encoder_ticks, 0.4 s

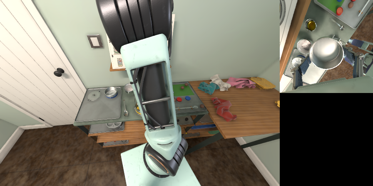R joints -30 20 -49 106 17 62 35, 465 -79 242, 0 0 -100, -86 -51 0, 114. Torso joints 354. Base. Head -20 48. Camera -6 107 689, 63 -23 -74, -34 -94 0
1706,2276,1494,3253,2239,2750,2441,114,354,0,0,2048,1820,2595

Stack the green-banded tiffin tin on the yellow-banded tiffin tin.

1715,2286,1498,3262,2247,2733,2428,104,354,0,0,2048,1821,2595
